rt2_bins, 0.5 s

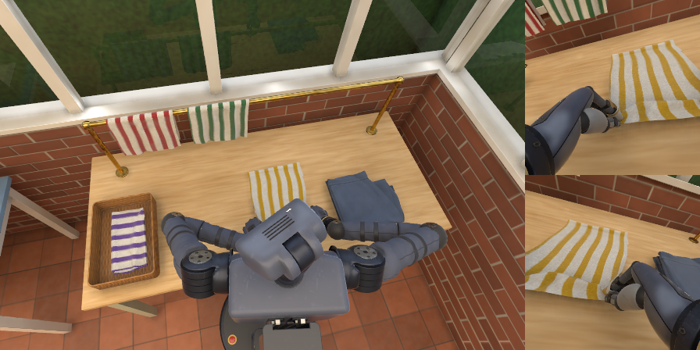R 369 -158 35, 3 38 -92, 100 -7 0, 0, tips 15 40 125, 21 50 125, 4 47 125, -12 47 121, -28 49 109. L 331 38 36, 16 -34 -93, -90 -44 0, 0, tips 16 -41 126, 22 -54 127, 5 -49 126, -13 -47 121, -28 -49 110. Base. Camera -102 91 1273, 49 -5 -87, -4 -100 3

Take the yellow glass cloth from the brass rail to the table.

0 123 127 126 112 129 132 255 128 128 128 128 128 128 128 128 128 128 128 128 128 128 128 123 127 126 142 135 124 255 128 128 128 128 128 128 128 128 128 128 128 128 128 128 128 128 128 128
